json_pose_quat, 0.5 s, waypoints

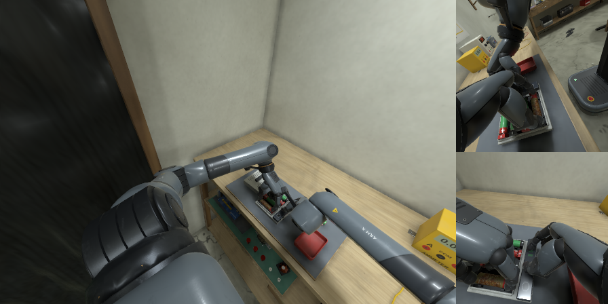R 532 235 54, 1 52 -85, 98 -17 -9, 14, tips 17 25 124, 25 68 125, 6 44 75, -13 40 67. L 481 301 58, -20 -1 -98, -16 99 2, 33, tips 16 -12 124, 26 -79 125, 6 -43 75, -13 -40 67. Base. Camera 96 66 654, 47 63 -62, 80 -60 0
{"right": {"position": [0.532, 0.235, 0.054], "rotation": [0.207, -0.744, -0.610, -0.176], "gripper": 0.014, "thumb": [0.017, 0.025, 0.124], "index": [0.025, 0.068, 0.125], "middle": [0.006, 0.044, 0.075], "ring": [-0.013, 0.040, 0.067]}, "left": {"position": [0.481, 0.301, 0.058], "rotation": [0.100, 0.082, -0.992, -0.004], "gripper": 0.033, "thumb": [0.016, -0.012, 0.124], "index": [0.026, -0.079, 0.125], "middle": [0.006, -0.043, 0.075], "ring": [-0.013, -0.040, 0.067]}, "base": [0.000, 0.000, 0.000]}

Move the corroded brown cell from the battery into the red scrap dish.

{"right": {"position": [0.533, 0.233, 0.033], "rotation": [0.198, -0.747, -0.613, -0.167], "gripper": 0.017, "thumb": [0.005, 0.022, 0.123], "index": [0.025, 0.068, 0.126]}, "left": {"position": [0.483, 0.302, 0.053], "rotation": [0.102, 0.083, -0.991, -0.003], "gripper": 0.012, "thumb": [0.018, -0.023, 0.123], "index": [0.026, -0.068, 0.124], "middle": [0.006, -0.044, 0.074], "ring": [-0.013, -0.040, 0.066]}}
